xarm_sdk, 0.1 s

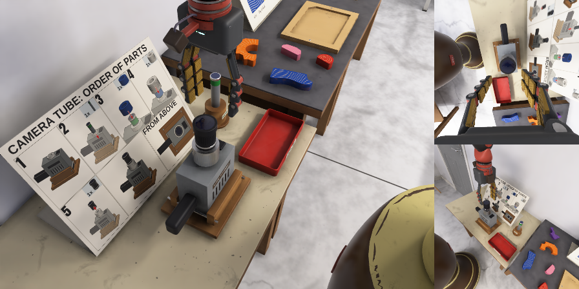R 522 1 304, -1 -2 -100, 100 5 -1, 74. Camera 213 402 756, 39 -53 -75, -80 -60 0
arm.set_servo_cartesian([522.0, 0.9, 303.7, -179.3, 0.9, 92.8])
arm.set_gripper_position(476)

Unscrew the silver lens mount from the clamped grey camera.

arm.set_servo_cartesian([528.8, 20.0, 302.1, -179.3, 0.3, 85.3])
